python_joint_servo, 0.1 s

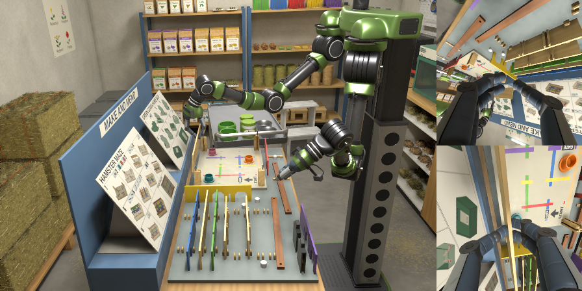R joints -21 49 68 -12 -84 -159, 719 8 1091, -10 3 -99, -99 3 10, 0, tips 0 -8 144, 12 8 146, -12 8 146. L joints 61 9 130 41 -98 -154, 405 467 1119, 46 -50 -73, 67 74 -8, 13, tips 0 15 146, 12 -14 146, -12 -15 147. Torso joints 682. Base. Camera 593 1532 1710, 2 -91 -40, -100 0 -4
right.servo_j([-0.366, 0.849, 1.179, -0.206, -1.466, -2.770])
right.gripper.move(0.000)
right.move_thumb(0.000, -0.008, 0.144)
right.move_index(0.012, 0.008, 0.146)
right.move_middle(-0.012, 0.008, 0.146)
left.servo_j([1.061, 0.150, 2.261, 0.709, -1.714, -2.696])
left.gripper.move(0.013)
left.move_thumb(0.000, 0.015, 0.146)
left.move_index(0.012, -0.014, 0.146)
left.move_middle(-0.012, -0.015, 0.147)
torso.move(0.682)
base.move(0.000, 0.000, 0.000)

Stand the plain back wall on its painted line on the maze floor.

right.servo_j([-0.367, 0.850, 1.180, -0.206, -1.467, -2.769])
right.move_thumb(0.000, 0.022, 0.124)
right.move_index(0.012, -0.020, 0.129)
right.move_middle(-0.012, -0.020, 0.129)
left.servo_j([1.063, 0.151, 2.258, 0.711, -1.714, -2.697])
left.move_thumb(0.000, 0.015, 0.145)
left.move_index(0.012, -0.015, 0.147)
base.move(-0.002, -0.048, 0.000)
